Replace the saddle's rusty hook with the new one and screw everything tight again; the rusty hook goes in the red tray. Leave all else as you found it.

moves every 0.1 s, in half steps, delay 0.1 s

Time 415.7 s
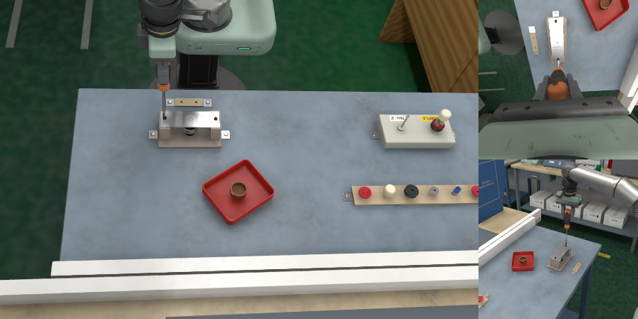C558 R482711431500600500521500402033e500666519

R500500500501390499500
R500500500500388500500
R501500501500388500500
R500500500500388500500
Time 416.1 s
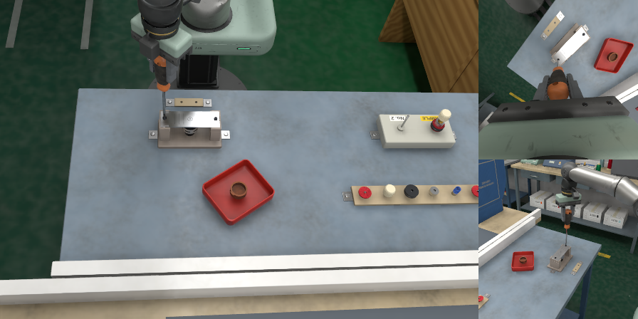C558 R482711431501600501587500451033e497666519

R500500500500390500500
R500498500500390500500
R500500500500388500500
R500500500500388500500
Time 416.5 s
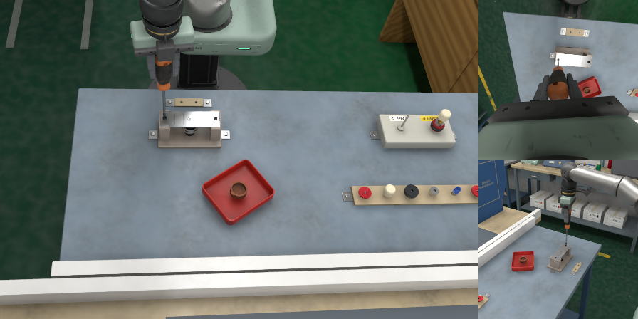C558 R482711431500600501597500523033e495666519

R501500501500388500500
R500500500500388500500
R500500500500390500500
R500500500500388500500
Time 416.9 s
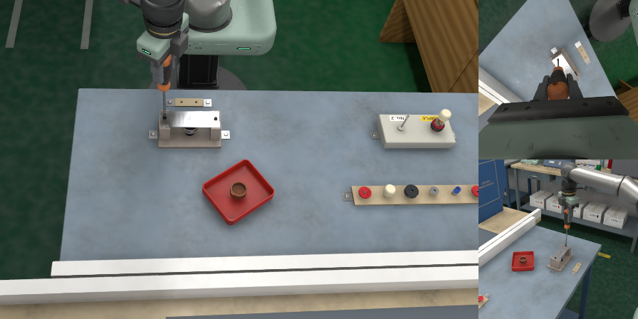C558 R482711431499600501536500593033e493666520

R500500500500388500500
R500500500500390500500
R500500500500396500500
R500506500500436500500
